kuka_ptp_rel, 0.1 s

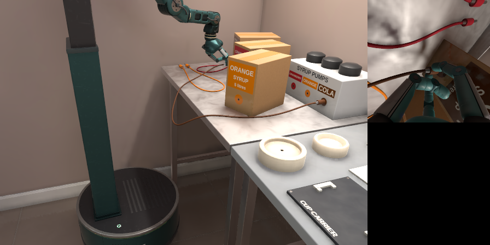R joints -19 29 51 2 -83 38, 585 120 871, 57 -19 -80, 75 -26 60, 24, tips 0 30 106, 14 8 150, -13 8 150. Torso joints 821. Base. Camera -136 -1219 1290, 30 84 -45, 94 -34 0

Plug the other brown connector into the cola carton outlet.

PTP_REL {A1 0.11, A2 0.37, A3 -0.80, A4 0.03, A5 0.41, A6 -0.13}
GRIP(9.1)
